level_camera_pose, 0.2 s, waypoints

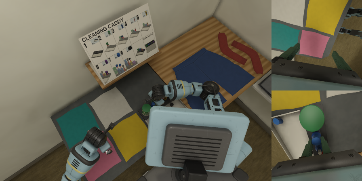R 136 1088 380, -1 100 1, -60 -1 80, 27. L -169 925 94, 0 100 0, 60 0 -80, 110. Base. Camera 1210, 0 92 40, 100 0 0
R534772345499600501440499580027 L458731273500600500560500420110 B500500500

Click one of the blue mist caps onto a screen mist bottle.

R534771345500600501440499580000 L458731274
